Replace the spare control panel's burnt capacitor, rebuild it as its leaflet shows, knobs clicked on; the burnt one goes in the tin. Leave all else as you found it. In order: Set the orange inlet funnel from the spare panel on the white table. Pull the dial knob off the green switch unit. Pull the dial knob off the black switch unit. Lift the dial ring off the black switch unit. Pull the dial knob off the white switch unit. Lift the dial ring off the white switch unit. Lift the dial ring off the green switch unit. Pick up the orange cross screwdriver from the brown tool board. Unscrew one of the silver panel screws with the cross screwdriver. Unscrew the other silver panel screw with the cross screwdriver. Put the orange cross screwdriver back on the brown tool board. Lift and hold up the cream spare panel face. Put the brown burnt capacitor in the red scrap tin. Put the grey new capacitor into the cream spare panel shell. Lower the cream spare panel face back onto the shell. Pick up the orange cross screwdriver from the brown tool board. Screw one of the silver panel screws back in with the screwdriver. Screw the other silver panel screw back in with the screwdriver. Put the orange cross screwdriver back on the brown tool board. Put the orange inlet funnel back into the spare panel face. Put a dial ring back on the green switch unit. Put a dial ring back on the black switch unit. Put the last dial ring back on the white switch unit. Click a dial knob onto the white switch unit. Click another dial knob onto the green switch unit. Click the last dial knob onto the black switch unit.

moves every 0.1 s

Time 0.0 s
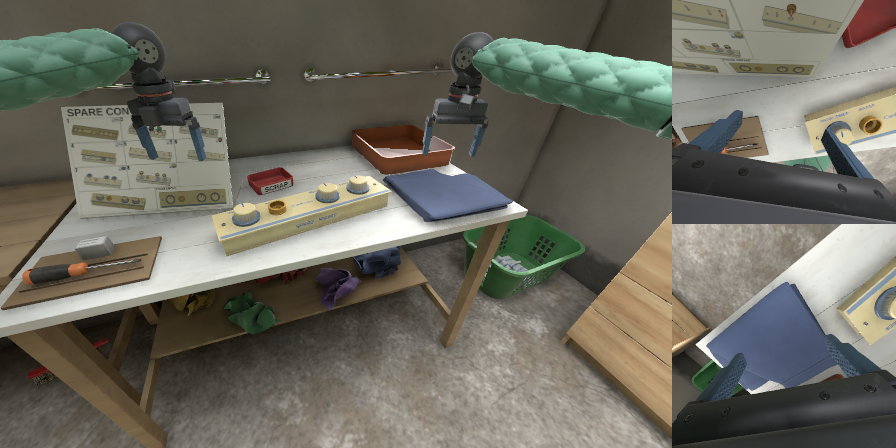C536 R577567422500600500400500507110e655528323 L408564405500600500600500493110e332526305

R501499499 L501498499
B501497504
B504489514
B508479528
B512469541
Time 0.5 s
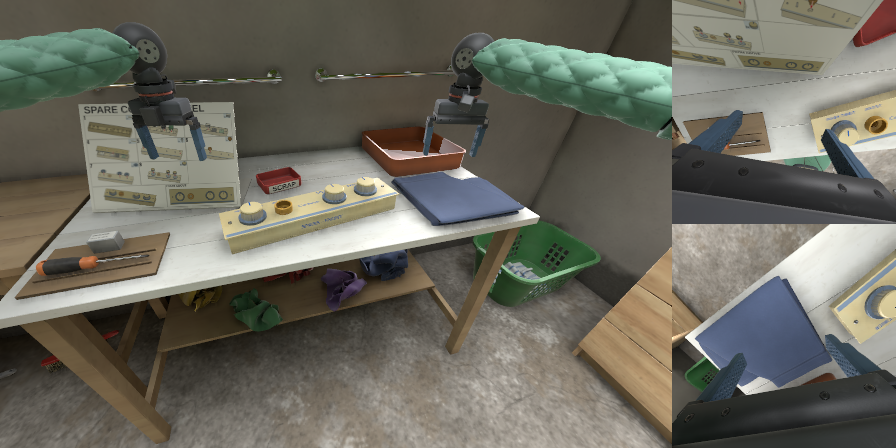C536 R578567422500600500400500507110e656529320 L409564405500600500600500493110e333526308

B516461552
B519455561
B522448570
B523446572
B524445574
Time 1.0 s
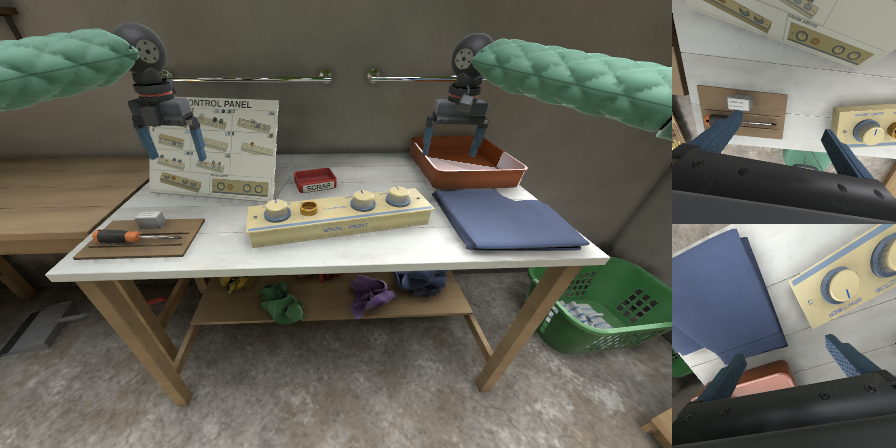C536 R577567422500600500400500507110e655529318 L409563405500600500600500493110e332526310

B524446573
B522450567
B519455560
B516461553
B511471540
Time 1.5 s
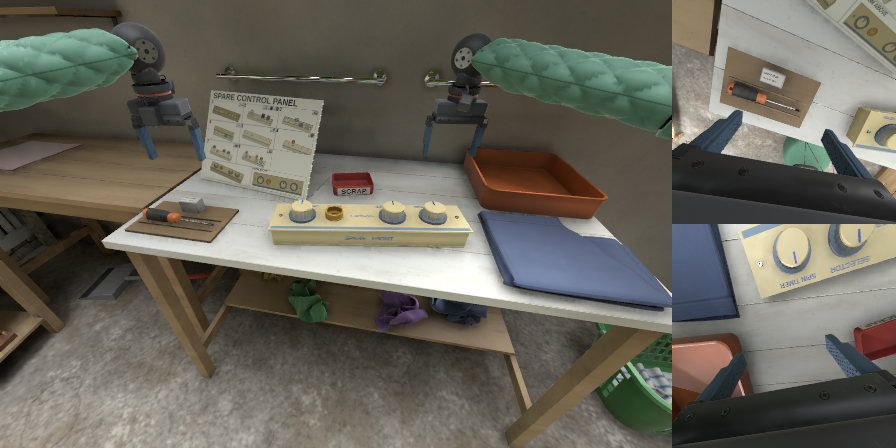C536 R577568422500600500400500507110e654528320 L408563405500600500600500493110e331526307

B507481526
B504491512
hold
hold
hold
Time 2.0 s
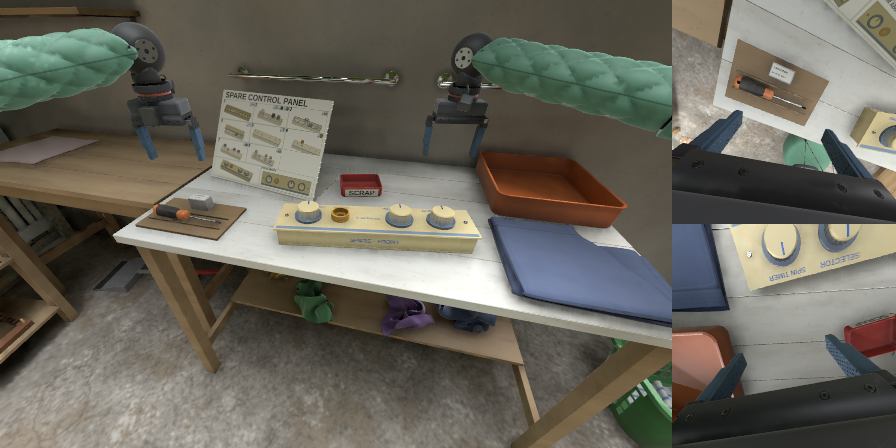C536 R577567422500600500400500507110e655528323 L408563405500600500600500493110e332526305

hold
hold
R501500494500490500462 L519501496500508498460
R499501488500479500500 L538504492500517496460
R498502483500471500500 L552506489501523495460e515500522
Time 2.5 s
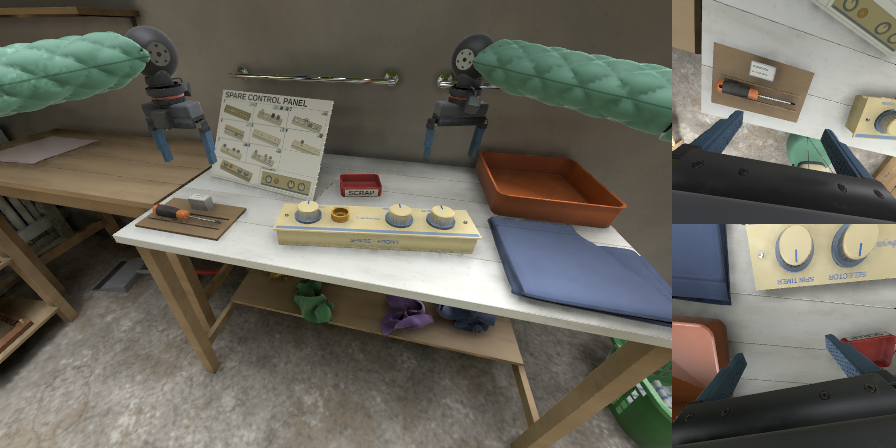C536 R577568419500600500401500487110e656529322 L419565403504600499597496476097e334526308

R498503480500466500500 L558506488501527494460e517497523
R497502479500463501500 L562507487502528494476
R497502479500463501500e505507497 L562507487503528493500
R497502479500463500500e504505497 L562508488503528493500
R497502479500462500500e504506497 L562508487503528493500
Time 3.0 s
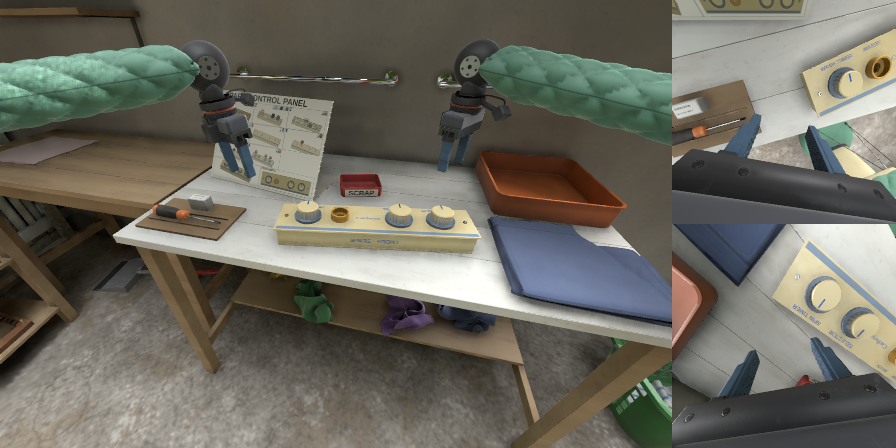C536 R574570408500600500433500426072e661532318 L452570397515599499571489430062e342526319

R497503479500462500500e504509498 L562508487504528493500
R497503479500462500500e504509498 L560507488505528493500
R497503478500461500500e505510497 L563507487506528493500
R497503479499462500500e504510498 L561507488506527493500
R497502479500462500500e504507497 L561507488507527492500
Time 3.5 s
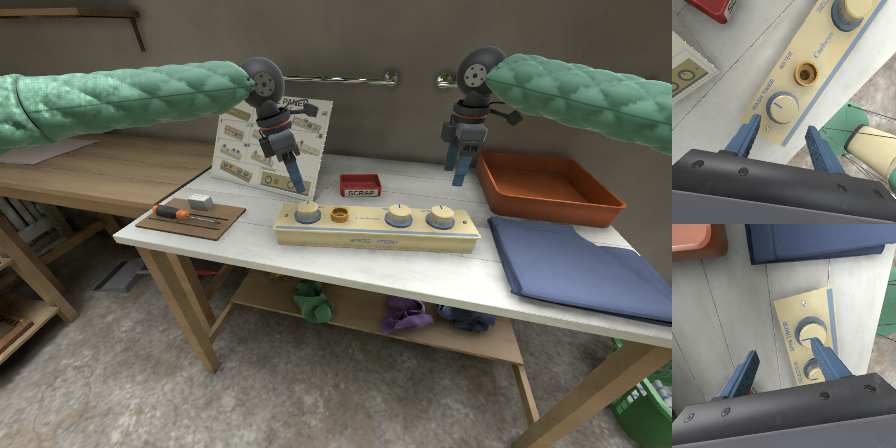C536 R572573397500600500498500400072e665536314 L484575391526597498525491404062e355528334

R496502479500462500500e504508497 L559508488508527492500
R496502479500462500500e503509498 L552506489507523494500
R496502479500463500500e503508498 L541504491506518495500
R496503479500463500500e504508497 L523502495504510496500
R496502480500464500500e502506498 L506500498
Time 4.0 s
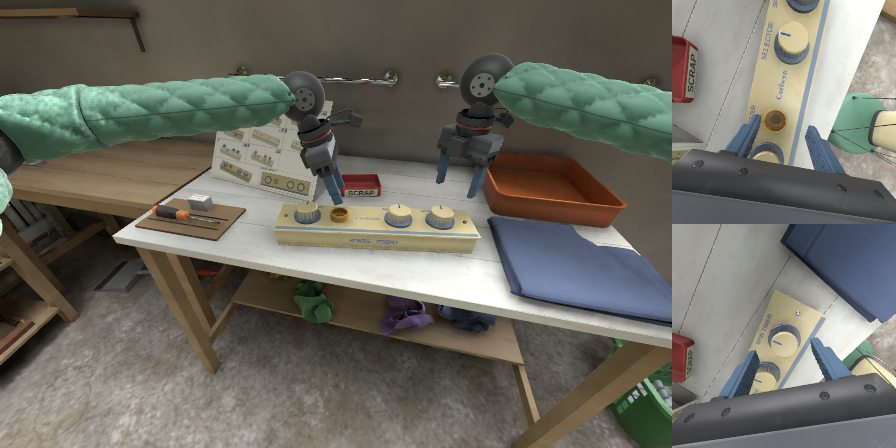C536 R571575387500600500563501422072e669539310 L505578387534594498493500400062e368531345

R495501483500469500500 L499499499
R496500486500476500500 L499498499500500500500
R498500492500486500500
hold
hold
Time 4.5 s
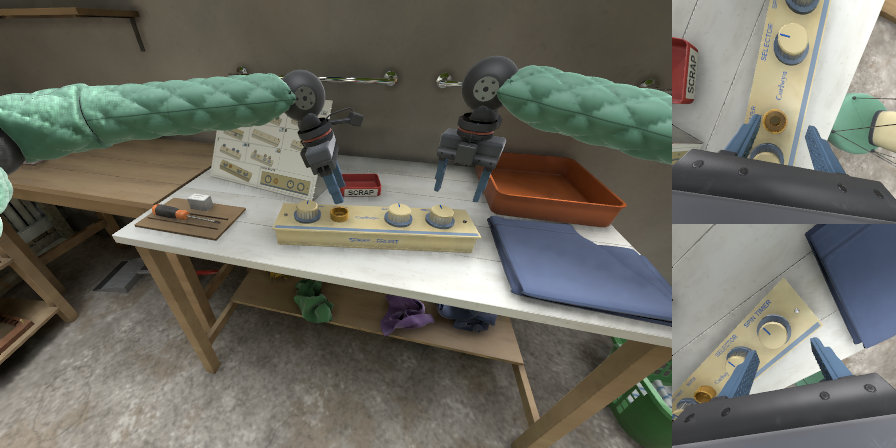C536 R570575382500600501583501444072e670540308 L506577387534594498493500400062e368531345

hold
L499499499
hold
R499497499 L498498499
R498497498
L498498498
R499498499
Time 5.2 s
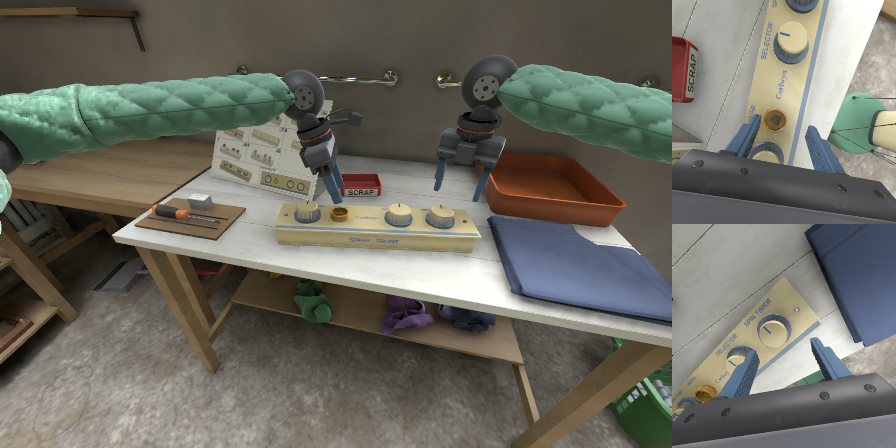C536 R569575382500600500583501444072e670540309 L505577387534594498493500400062e368531345

hold
hold
R495512504 L500512503
R492526508499499500500 L501526507
R492534509e492515512 L502533508e506518508
R494532506e494513509 L504530505e506515507
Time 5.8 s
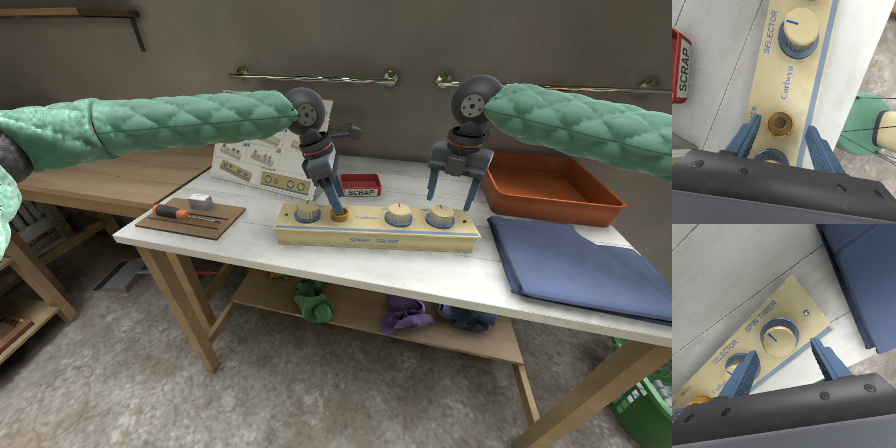C536 R567584385500600499583500445072e669544311 L506587389534594498493500400062e369536346

R496524502 L505522500e508513507
R498516499 L505515498e507511506
R499507498 L503506499e504507504
Le503505503
L499499499
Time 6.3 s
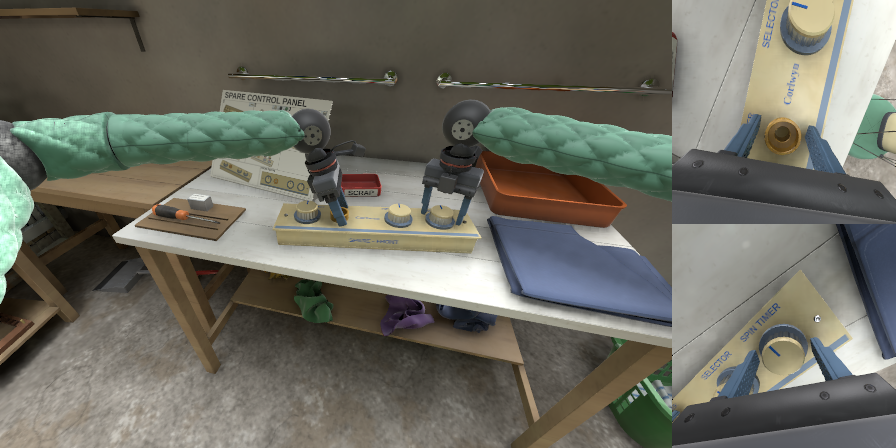C536 R566593385500600499583500444072e668547312 L508595390534594498493500400062e370539348

hold
R499499500500500500460 L499499499499500500460
R499498500500500500460 L499498499500500500460
R499498499500500500460 L499498499500500500460
R500498499501500499460 L499498499500500499460
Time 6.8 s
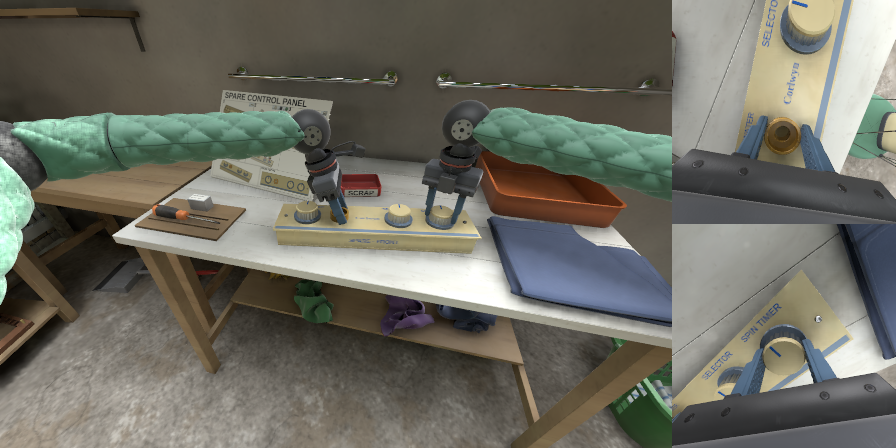C536 R566593386500600499583500445050e668547312 L508595390534594497493500400045e370539348

R500498499501500499490 L500499499500500499490
R499498499500500500490 L500504499500500500490
R499497499500500500490 L500507499500500500490
R500492499 L499508499
R499486499
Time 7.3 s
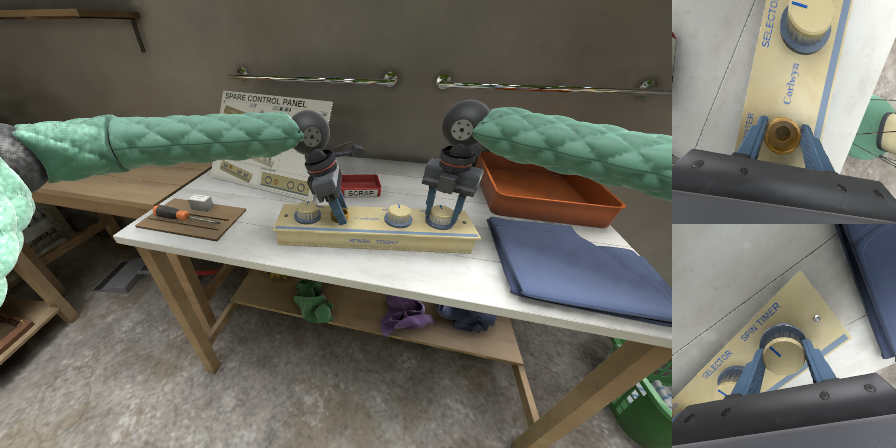C536 R566592386500600500583500444050e668547312 L508595390535594497493500400045e370540348

R499480497
R498479491
R498487475
R496496457e511500486
R496505448e514502482
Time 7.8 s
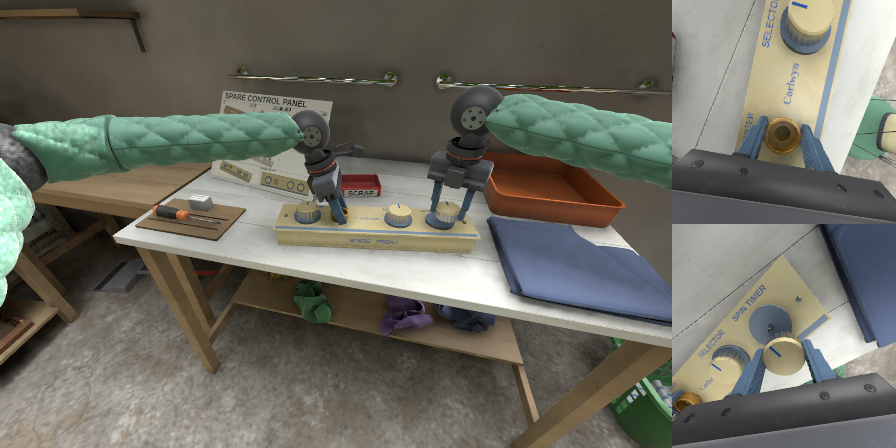C536 R566585375500600501583500444050e671544308 L508595390535594497493500400045e370540348

R496511449e513506483
R497524463e510513488
R498536481e505518495
R498540493e500519501
R498536498e500519502
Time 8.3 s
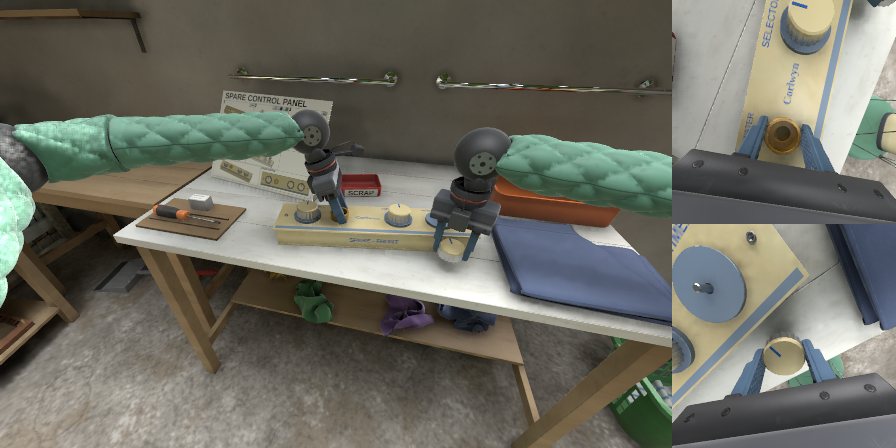C536 R565600360500600500583500444050e676550303 L508595390535594497493500400045e370540349

R499525499500500500500e499512502
R500516499
R499507499
hold
R499499500
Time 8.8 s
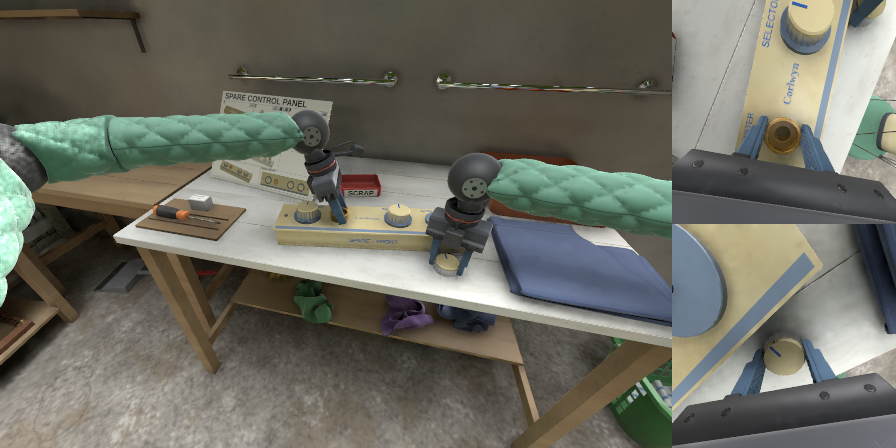C536 R565609360500600500583500444050e676553303 L508595390535594497493500400045e370541349

hold
hold
hold
R499498499500500500522
hold
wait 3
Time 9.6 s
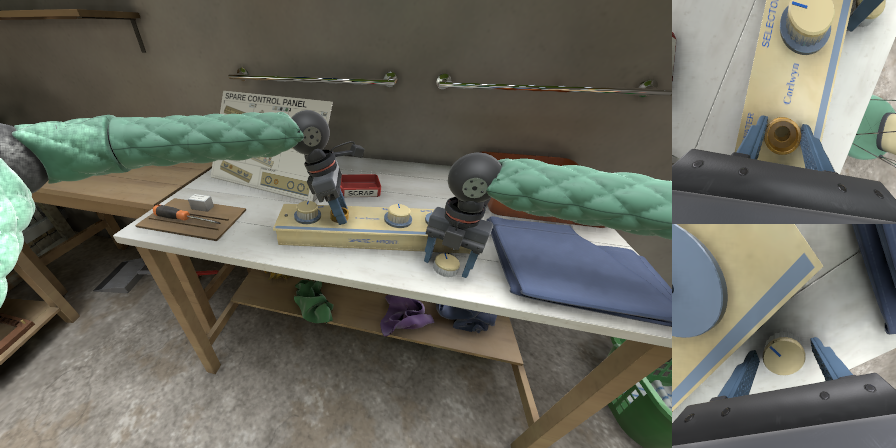C536 R565608360500600500583500444072e676553302 L508595390535594497493500400045e370541349

hold
R499489500
R499473500
R497457502
R494445505
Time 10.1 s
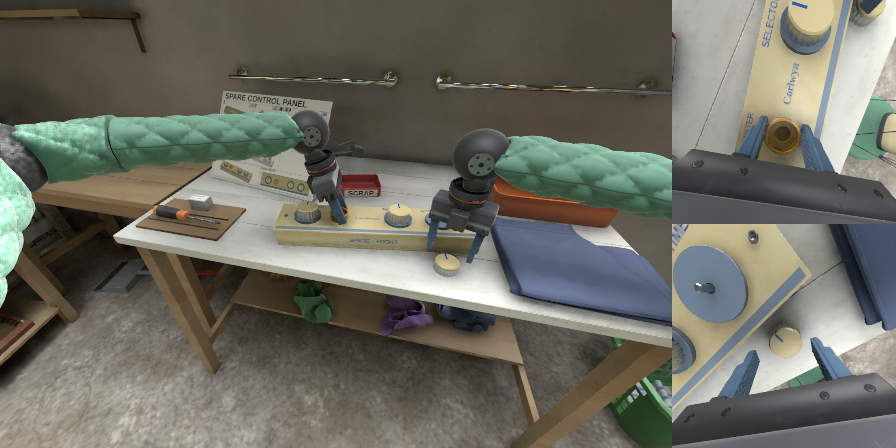C536 R564595361500600500583500444072e676550303 L508595390535594497493500400045e370541349

R486449516e483478521
R474463530e472479534
R464478541
R460490546
R464497542
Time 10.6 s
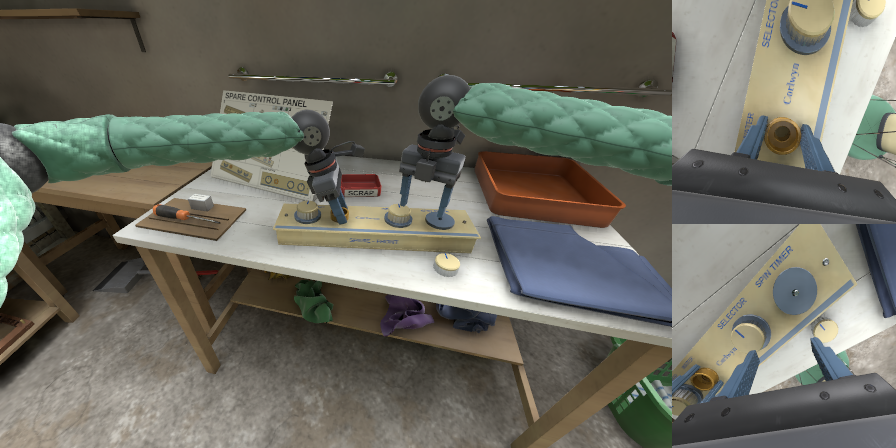C536 R548581379500600499583499444072e661540320 L508595390535594497493500400045e370540349

R469500535
R479500523
R491499510
hold
R500499499
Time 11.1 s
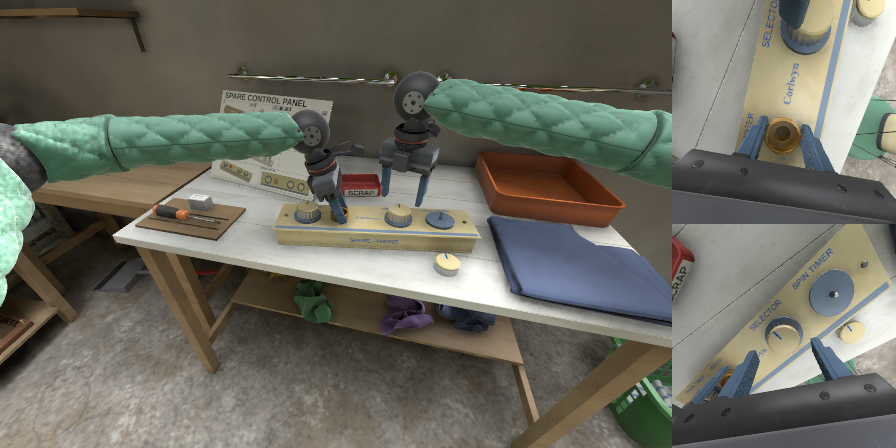C536 R541581388500600499583500444072e651540329 L508595390535594497493500400045e370540348

hold
hold
hold
R501500499
hold
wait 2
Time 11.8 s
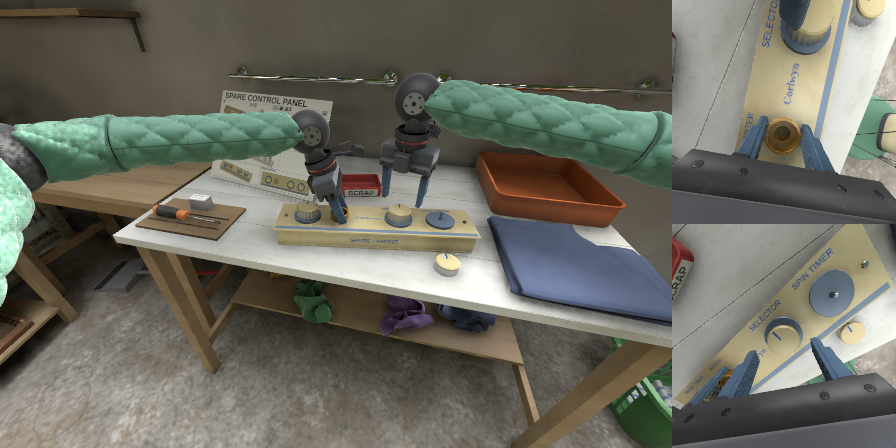C536 R541582388500600500583500444072e652541329 L508595390535594497493500400045e370540348

R499513500e499506502
R500526500
R500526500
R500519500
R500509500
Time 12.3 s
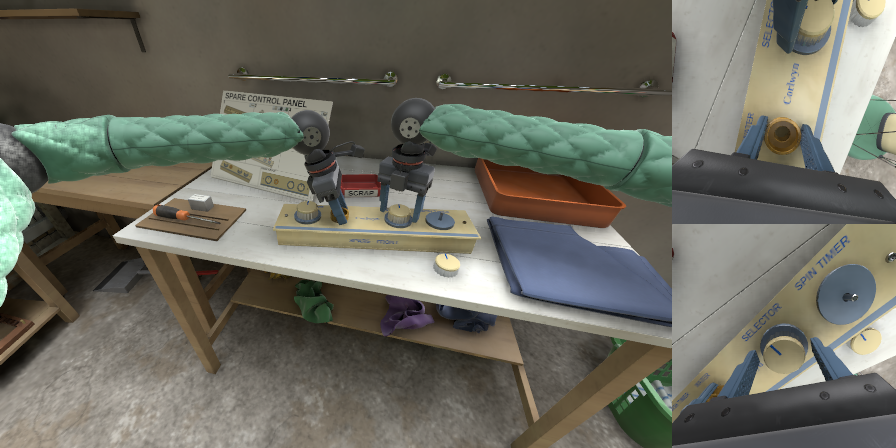C536 R541593388500600500583500444072e652545329 L508595390535594497493500400045e370540348

hold
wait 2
R499499499
R499499499500501500460
R499499499500500500460
R500498499501500500460
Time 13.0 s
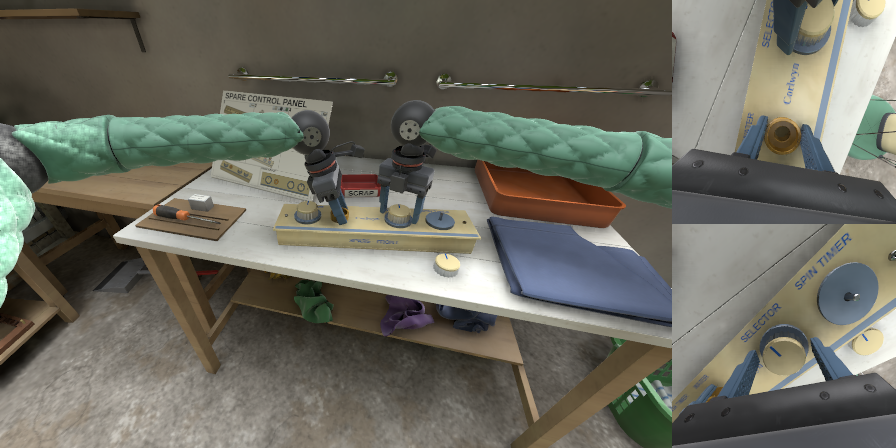C536 R541593388500600500583500444072e652546329 L508595390535594497493500400045e370540348

hold
R500499499500500500500
R499499499500500500460
R499499500500500500490
R500499500500500500490
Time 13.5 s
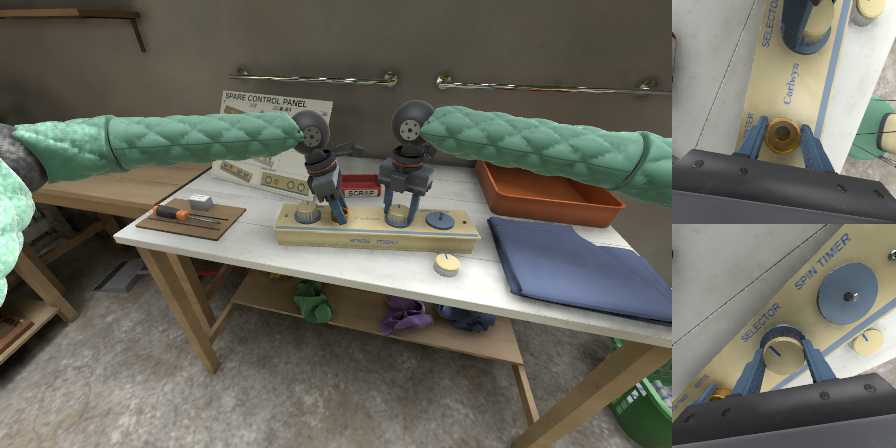C536 R541593388500600500583500444050e652546329 L508595390535594497493500400045e370541348

R500496499500500500490
R500490499
R499483498
R499476495e497489501
R499482483
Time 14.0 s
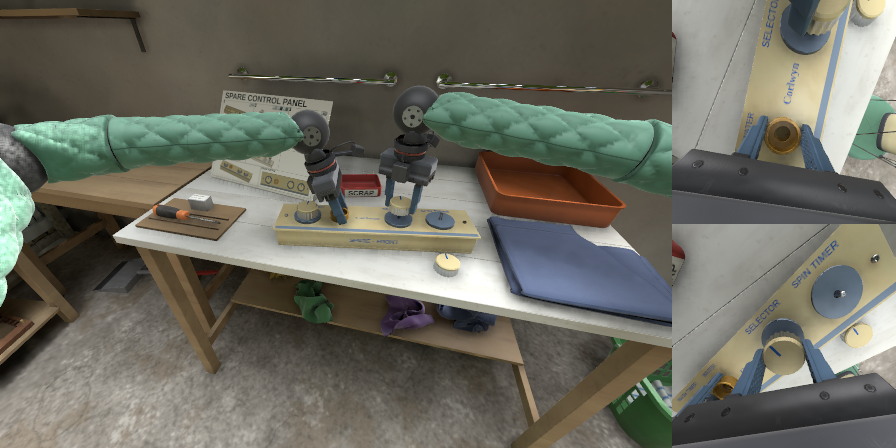C536 R541586386500600501583500444050e652542328 L508595390535594497493500400045e370540348

R498493465
R497503452 L500502499
R496508446e511504490 L500490499e504495502
R497518456499500500500 L500477499
R498530472 L500468498
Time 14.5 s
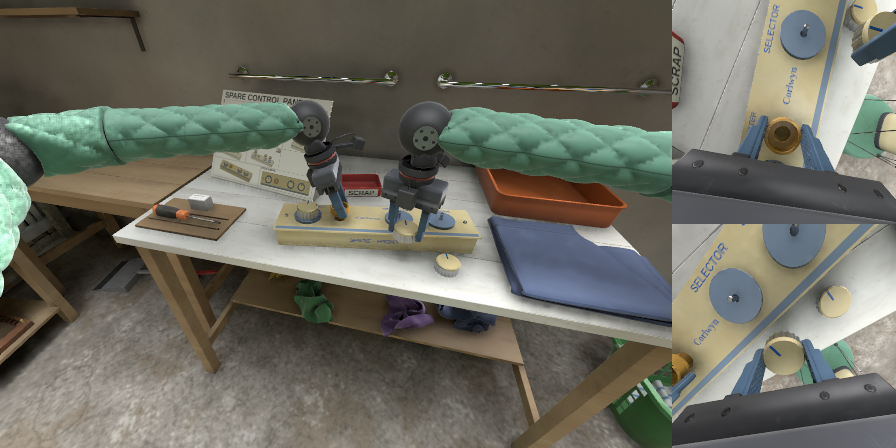C536 R540591363500600501583500444050e658543323 L508589390535594497493500400045e371538348

R499540486 L499473488
R499539496 L498486473e496494496
R499532499 L497496458e491496493
R499521499 L497501447e489498492
R500511499 L497510450
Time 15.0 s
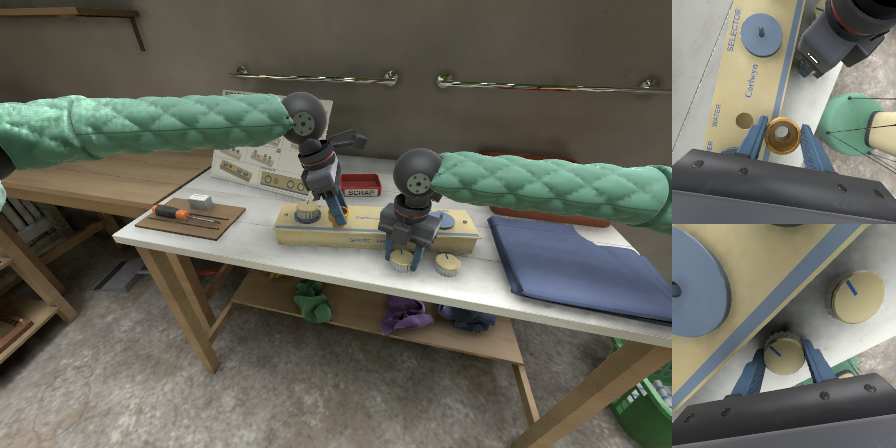C536 R540608361500600500583500444050e659552322 L507585371535594498493500400045e366533344

L498525463
L499535479
L500535492
L500529498e503515504
L500519499
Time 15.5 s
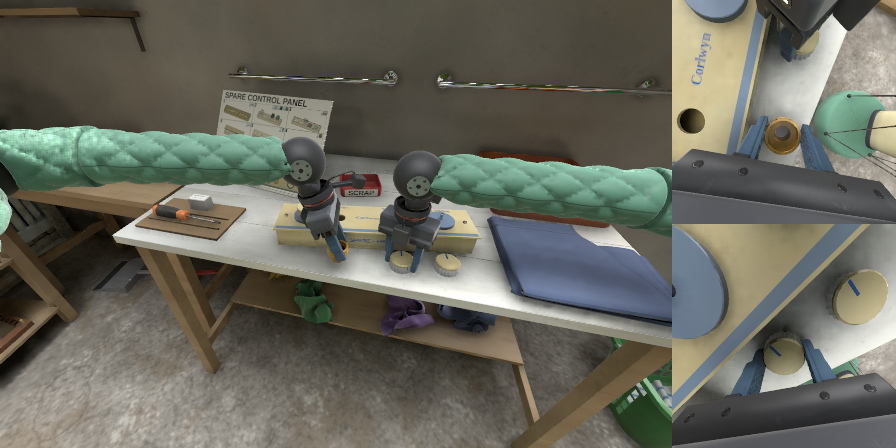C536 R540608362500600500583500444050e660553322 L507601364535594497493499400045e364540344

L500510499
L499503499
hold
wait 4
L501499500
hold
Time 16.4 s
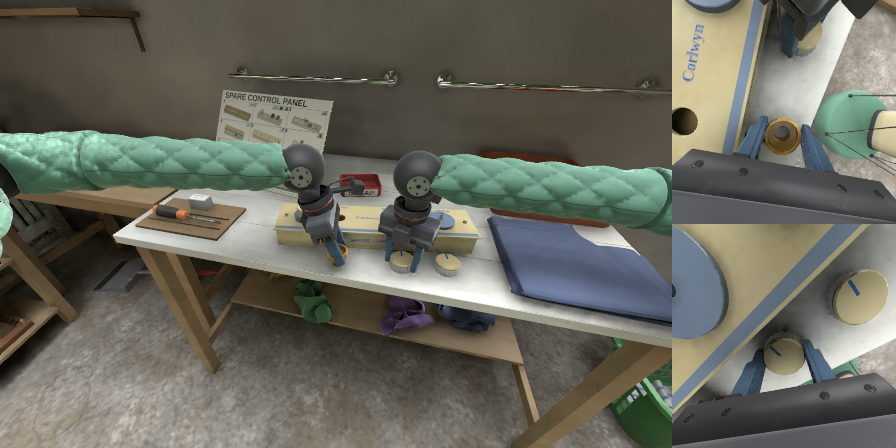C536 R540608362500600500583500444050e659553323 L507603364535594497493500400045e364541344

L501498499
hold
hold
R500500499500500500532 L500499499500500500512
hold
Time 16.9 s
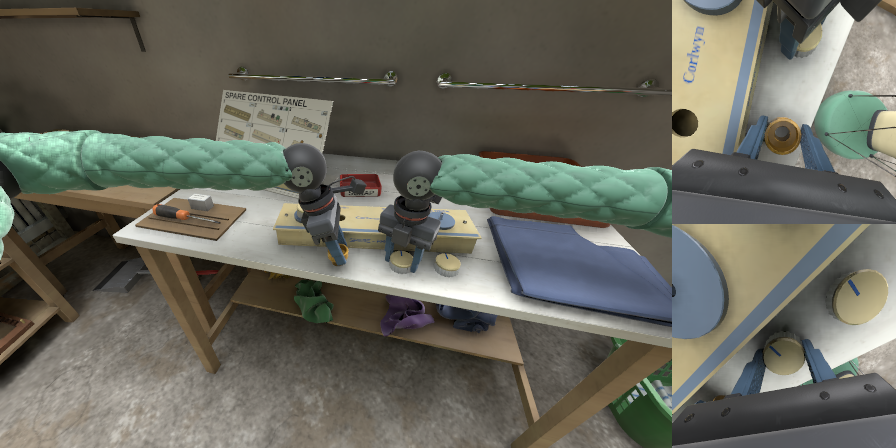C536 R540608362500600500583500444052e659553322 L507603364535594497493500400045e364541344

hold
hold
R499496499 L499496499
R499485499e498494502 L495484499
R500472500e498485501 L491468500
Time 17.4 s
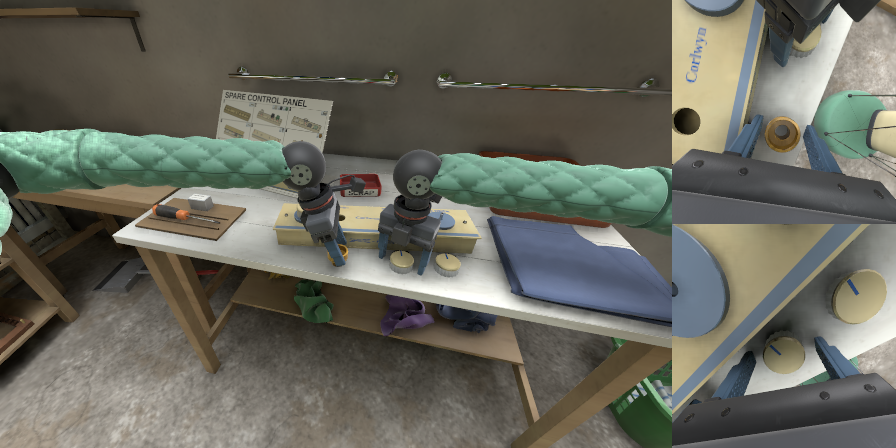C536 R540607361500600500583500444082e659552322 L506601363534594497493499400057e363540343

R500459501 L491453503e495483493
R500454505 L493450506501502501500e500481496
R501456519 L493462512504511504500e505483501
R503468532 L489485516507521507500
R503482542 L485495524509528509500
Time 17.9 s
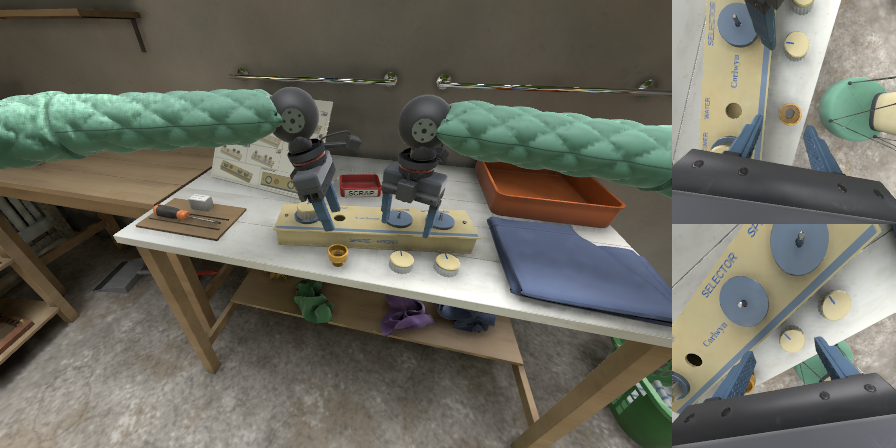C536 R541586370500600500583500444082e657541324 L501581369529596498477505403057e363531342

R502493545 L481498528509532510500
R503498538 L479500529508533511500e510499507
R502499527 L480500529507533511500e511496507
R501498514 L481498527505532511500
L483498524503528510500
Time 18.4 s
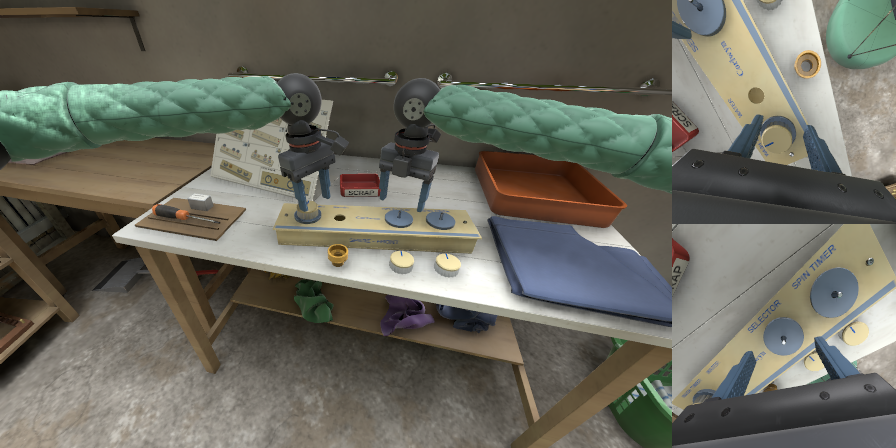C536 R541584387500600500583500444082e652541328 L490581384509600498424506435057e367529343

R500499500 L486499520503522507500
L490500514502516505500
R500499499 L494499507501509503500
hold
hold
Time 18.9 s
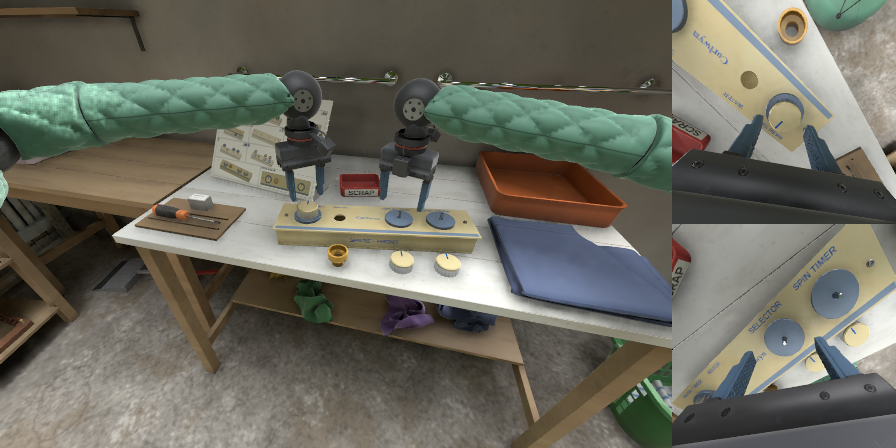C536 R542584387500600500583500444082e652541328 L486581391501600500410500456057e368530344

L500499499500500501500
hold
hold
R500513499 L500513499501500500515
R500525499 L500526499e501514504
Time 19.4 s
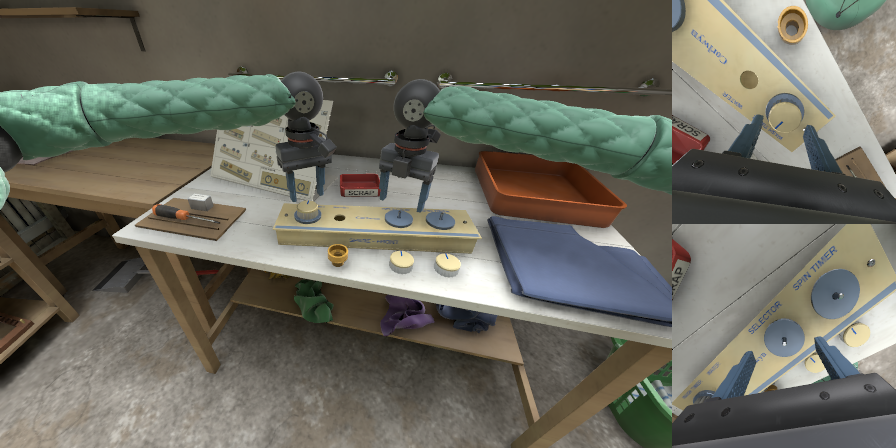C536 R542586387500600500583500444082e652542328 L486584391500600500410500456061e368531345

R500527499 L500527499e502512504
R500519499 L500519499
R500509498500500500500 L500509498
L500502498
R500498499
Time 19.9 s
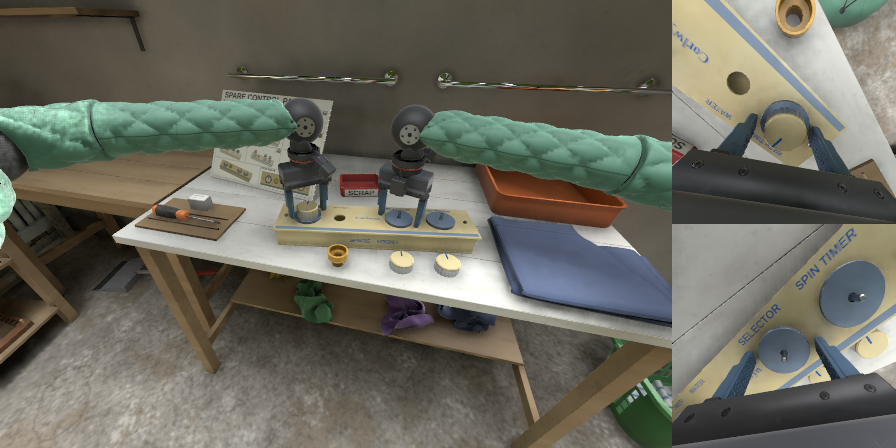C536 R542595387500600500583500444082e653547328 L486593391500600500410500456072e368534345

hold
R500499500500500500460 L500498500500500499460
R500499499500500500460 L500498500500500499460
R500499499500500500460 L500499499500500500460
R500498499500500500460 L500499498500500500460
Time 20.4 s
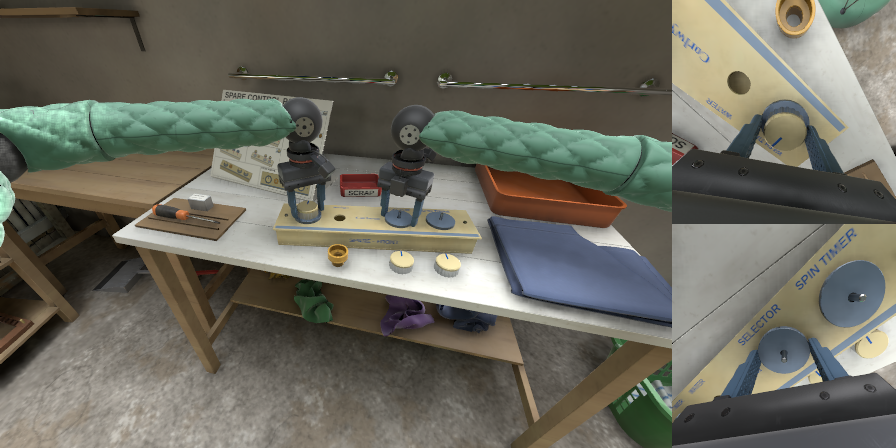C536 R542595387500600500583500444066e653547328 L486593391500600500410500456051e368534345

R500498499500500500490 L500499499500500500460
R500498499500500500490 L500499499500500500490
R500499499500500500490 L500499499500500500490
R500504499 L500499499500500500490
R500508499 L500498499
R500509499 L500492499
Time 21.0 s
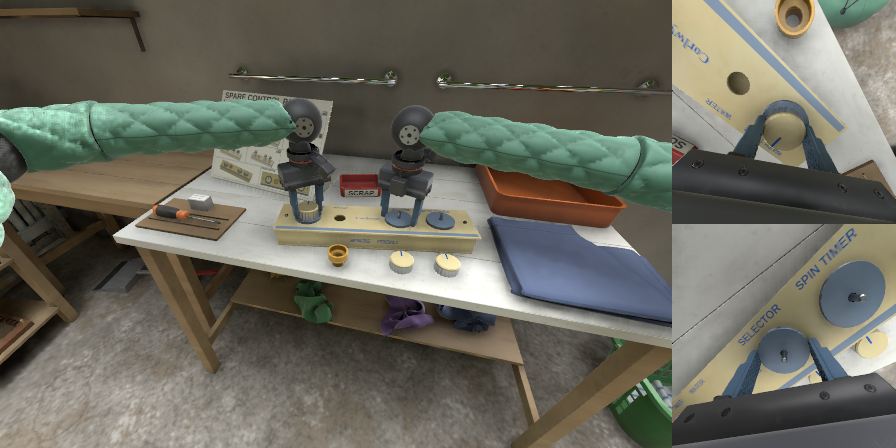C536 R542596388500600500583500444066e653547328 L486593391501600500410501456050e368535345

L500486500
L498480500
L493478499
L477486498e485498489
R500506499 L460496498e472504480
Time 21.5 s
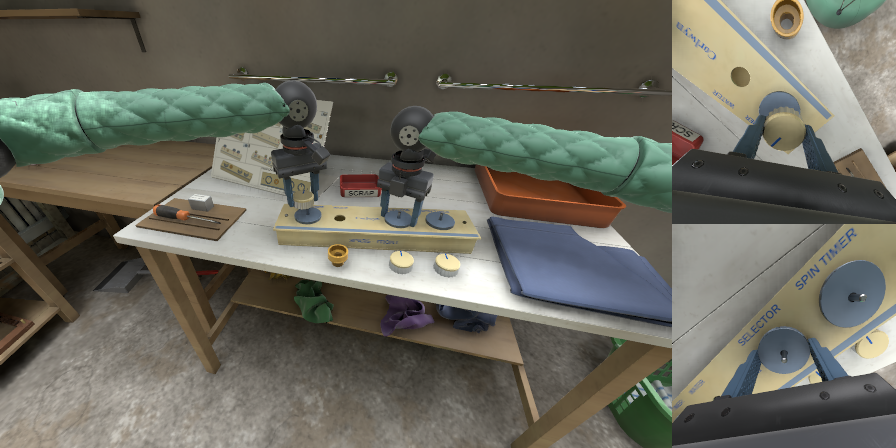C536 R542596388500600500583500444066e652548329 L481585392500600500410500456050e364532343

R499495499e498497502 L448500498e464509473
R499481498 L444502497e463510470
R500470494 L444505496e466511470
R500471485 L451511496e472513474
R499484467 L469524497e483516485
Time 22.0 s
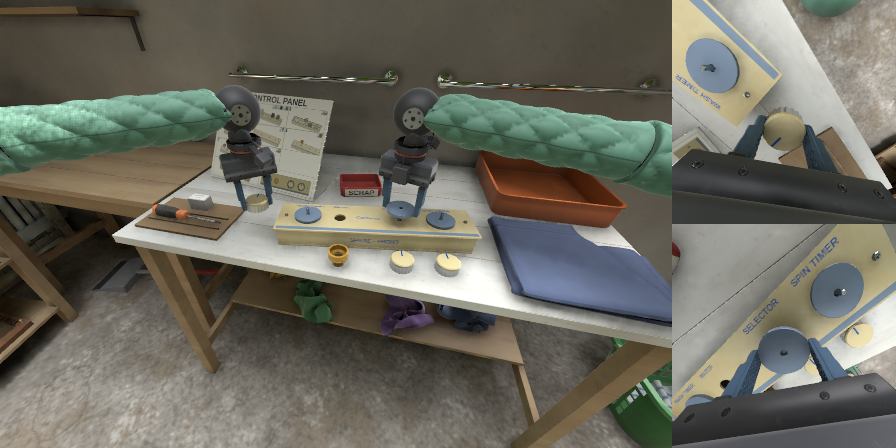C536 R542586385500600500583500444066e654542327 L453588390501600500410501456050e344536325

R498498451 L486536498e493519496
R498511447 L497539500e501518504
R498520452 L500534500e504515506
R498530470 L501525499
R499535488 L500515499
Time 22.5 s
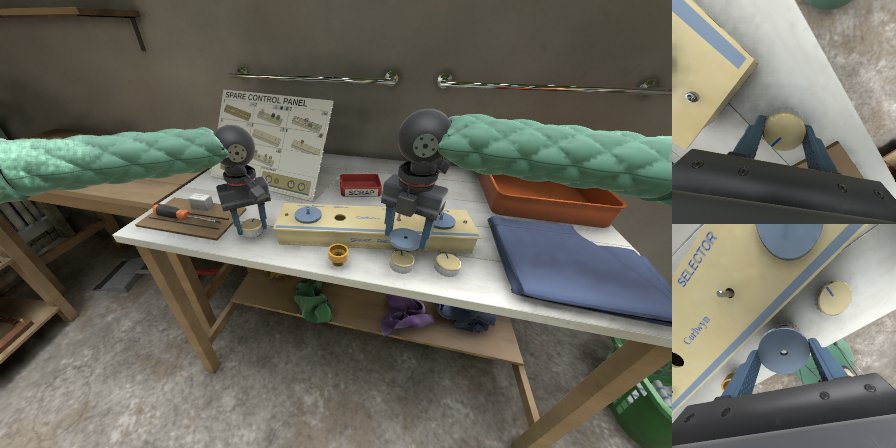C536 R540593362500600500583500444066e659545322 L449606390500600500410500456050e342544324

R501528497 L500506499
R501519498 L501501499
R501508499
hold
hold
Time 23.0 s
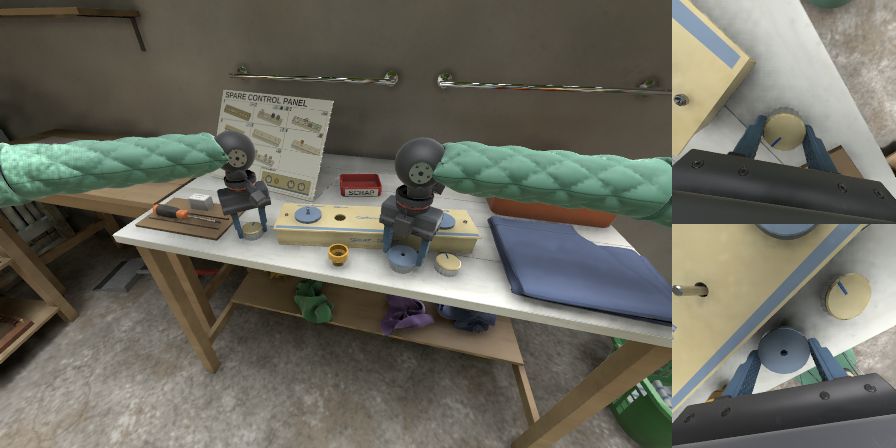C536 R540603362500600500583500444066e660550323 L449608390501600500410501456050e342545324

R500499499
R500499499500500500516 L501500499500500501532
hold
hold
hold
R501496499 L500494499
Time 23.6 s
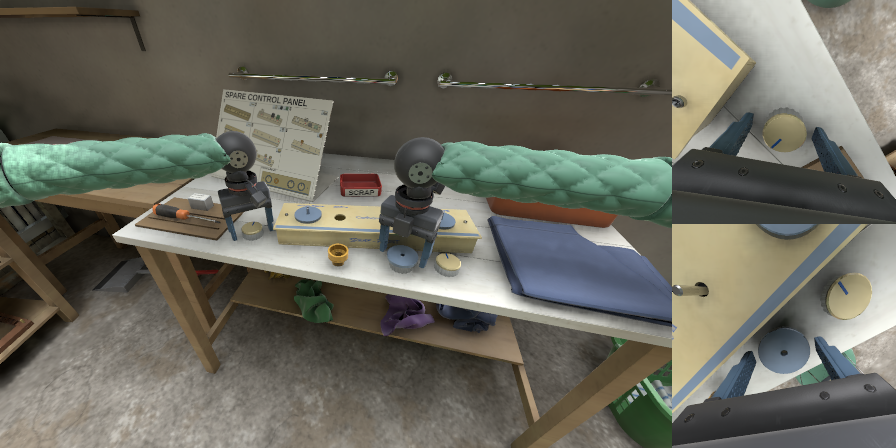C536 R540603362500600500583500444082e659550323 L449609390500600500410500456082e342545324

R501484499 L500481499
R502470500e499485500 L502465499
R507459505 L508451499
R516456513 L516445500e514478512
R528469523 L534458500e525479523
